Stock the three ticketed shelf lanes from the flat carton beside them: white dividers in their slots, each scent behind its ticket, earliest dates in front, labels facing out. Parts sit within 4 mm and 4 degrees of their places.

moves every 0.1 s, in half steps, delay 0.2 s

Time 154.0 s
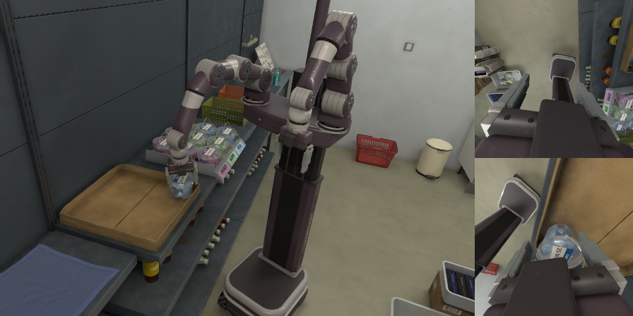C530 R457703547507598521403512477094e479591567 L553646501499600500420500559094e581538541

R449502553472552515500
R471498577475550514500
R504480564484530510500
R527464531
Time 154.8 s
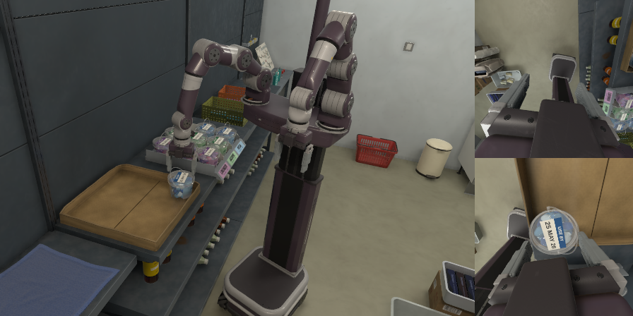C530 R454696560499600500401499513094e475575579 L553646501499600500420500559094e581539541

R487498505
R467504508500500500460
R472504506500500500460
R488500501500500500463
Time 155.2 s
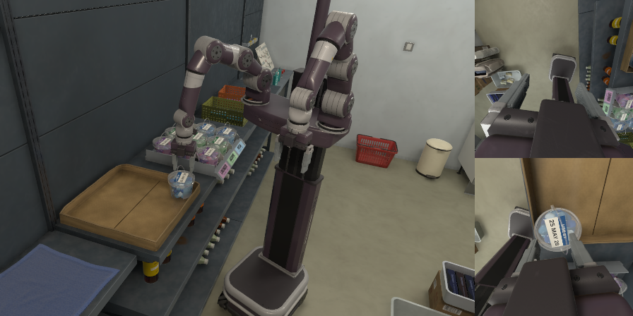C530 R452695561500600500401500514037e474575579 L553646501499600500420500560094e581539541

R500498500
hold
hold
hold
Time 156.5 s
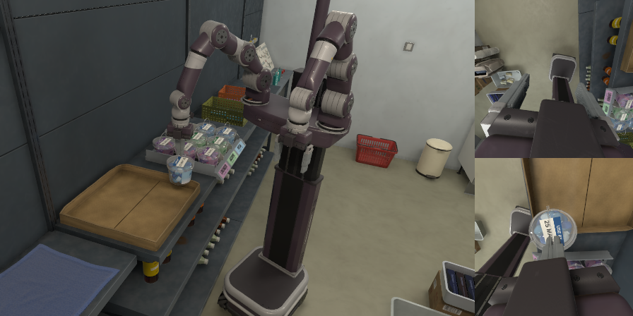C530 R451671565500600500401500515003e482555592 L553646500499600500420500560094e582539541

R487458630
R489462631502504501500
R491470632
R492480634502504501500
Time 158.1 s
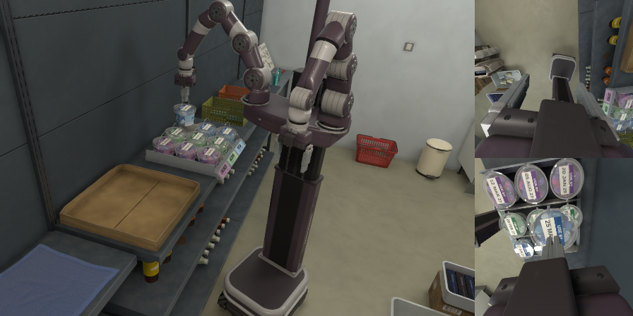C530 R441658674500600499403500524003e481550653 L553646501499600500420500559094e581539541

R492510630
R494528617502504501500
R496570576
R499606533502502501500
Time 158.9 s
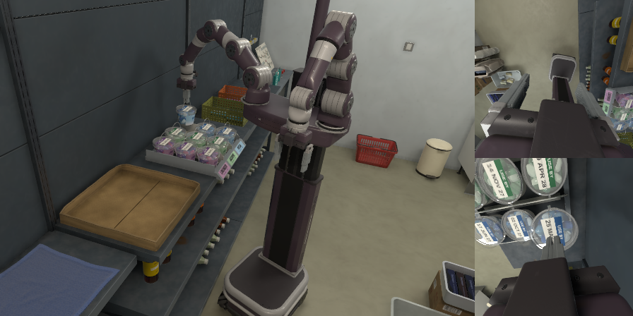C530 R437681708501600500404501528003e473576675 L553646501499600499420500559094e581539541

R503520499
R503508499
hold
hold
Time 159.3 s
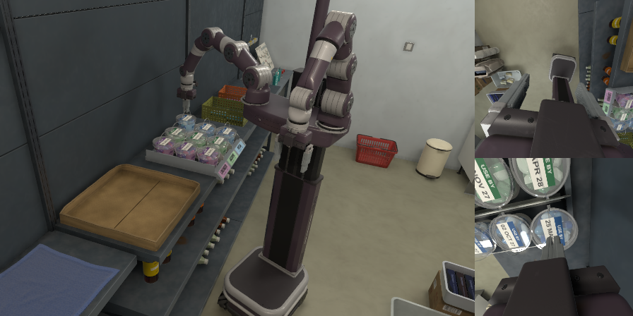C530 R438690708500600500404500529003e472581676 L553646501499600500420500559094e581539541

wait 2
R503496499
R504496497
hold
R504494497
hold
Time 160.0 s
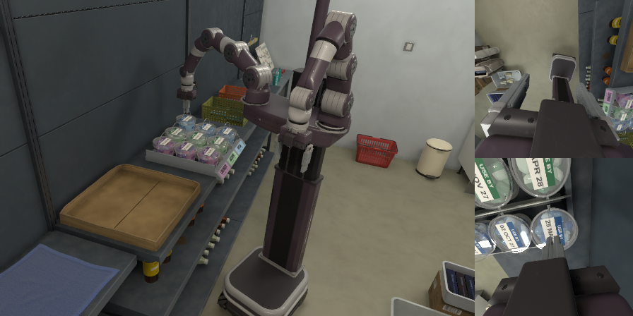C530 R438690708500600500404500529003e472581676 L553646501500600499420500559094e581539541

hold
R501506498
R502516496
R504520497
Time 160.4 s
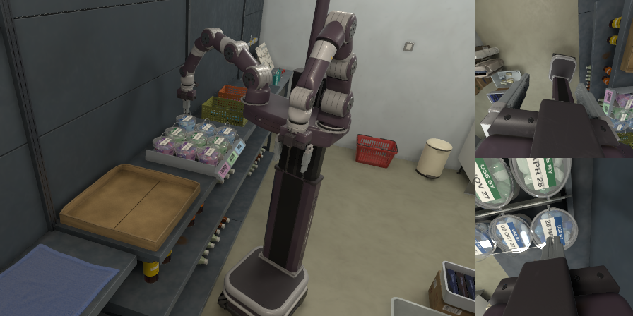C530 R438690708500600500404500529003e471581676 L553646501500600500420500559094e581539541

R503520499
R503516499
R503508499
hold
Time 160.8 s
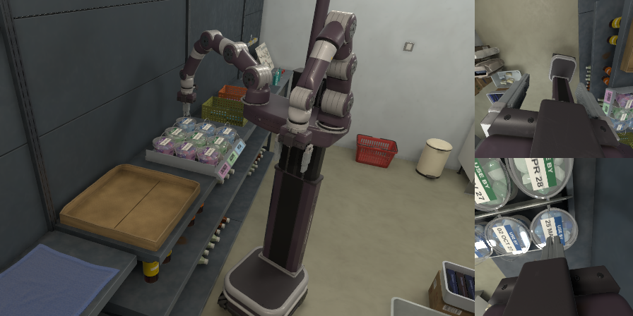C530 R437695707500600499404500529003e470585677 L553646501500600499420500559094e581539541

hold
hold
hold
R503498499500500500519
hold
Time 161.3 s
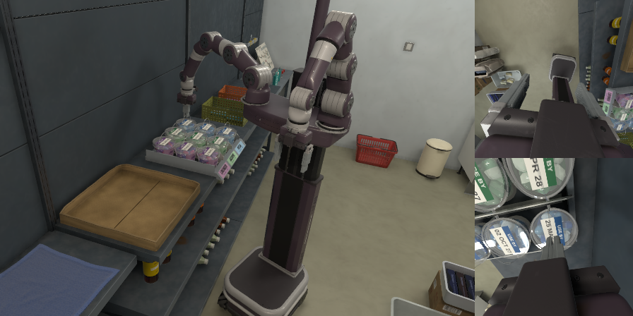C530 R438696707500600500404500529003e470586677 L553646501499600500420500559094e581539541

hold
hold
hold
hold
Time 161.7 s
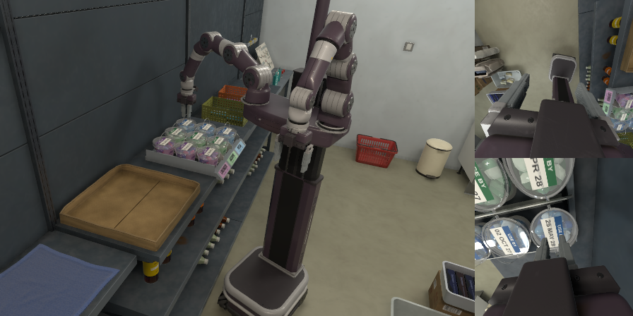C530 R438696707500600500404500529022e470586677 L553646501499600500420500559094e581539541

R503486499
R507466499
R524446496500502500540
R548436493500508500540
R574436490500516500540
R596442487500522500540
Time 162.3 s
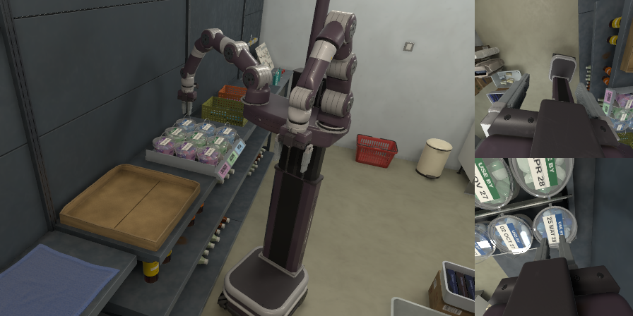C530 R441688707500600500405500530039e474576676 L553646501500600499420500559094e581539541

R611448483499524497500
R615450483499524497500
R613450482498522499500
R613450482498524499500
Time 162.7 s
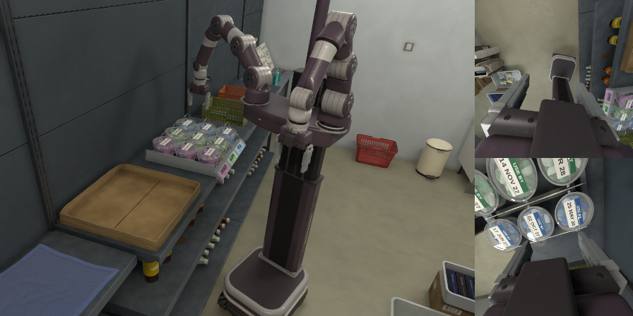C530 R461677704499600500410499544094e488561674 L553646501500600499420500559094e581539541

R605454485499522497500
R592460485499520497500
R572468489499516497500
R551478492499510497500
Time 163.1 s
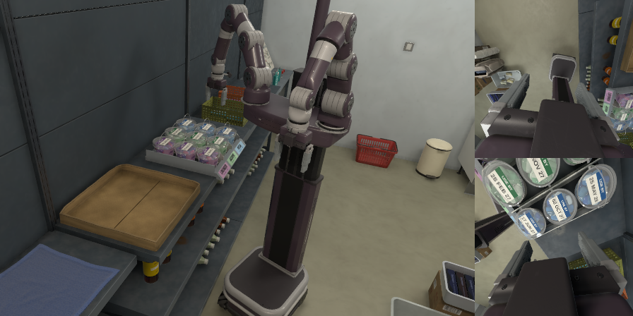C530 R483667701499600500419499558094e502550670 L553646501500600499420500559094e581539541

R529488494501506498500
R514494498
R504498500
hold
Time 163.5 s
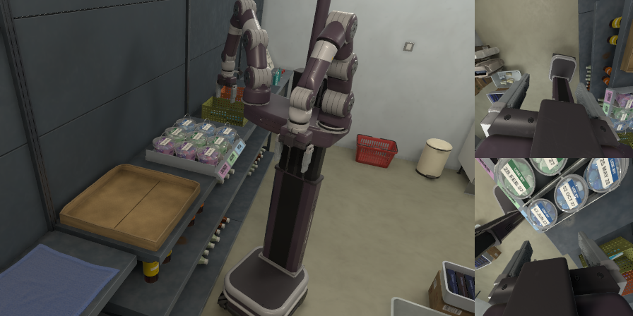C530 R492664700499600500423499564094e507546668 L553646501499600499420500559094e581539541

hold
hold
hold
hold
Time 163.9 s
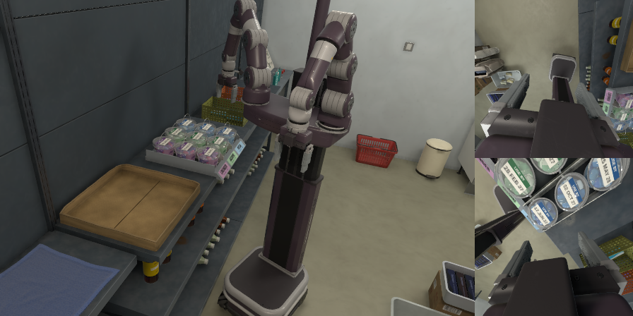C530 R492664700500600500423500564094e507547668 L553646501499600499420500559094e581539541

hold
hold
hold
hold
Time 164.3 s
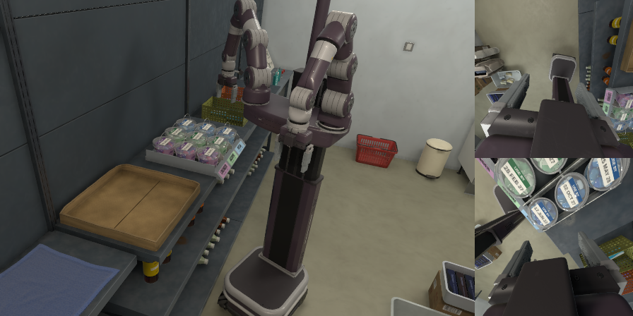C530 R492664700500600500423500564094e507547668 L553646501499600499420500559094e581539541

hold
hold
hold
hold
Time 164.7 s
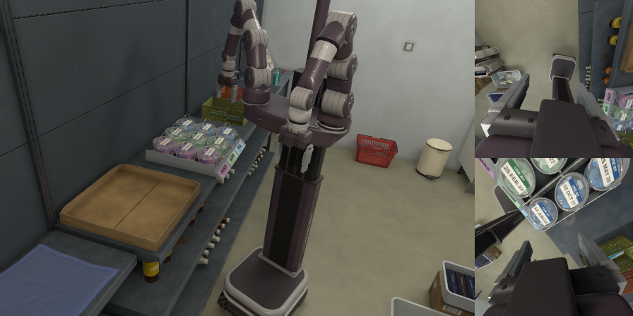C530 R492664700500600500423500564094e507547668 L553646501499600499420500559094e581539541

done
